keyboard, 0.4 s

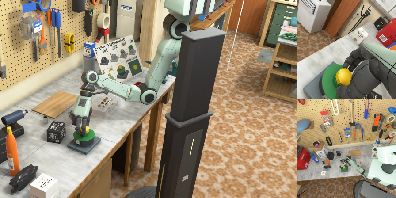R -229 1020 1405, -1 100 0, -20 0 -98, 52, tips 20 20 149, 31 91 150, 9 92 150, -14 48 80. Base. Camera 1128, 5 50 86, 100 -10 0

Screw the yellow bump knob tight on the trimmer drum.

> q30 x5 thumb 0 3 0 index 0 -3 0 middle 0 -4 0
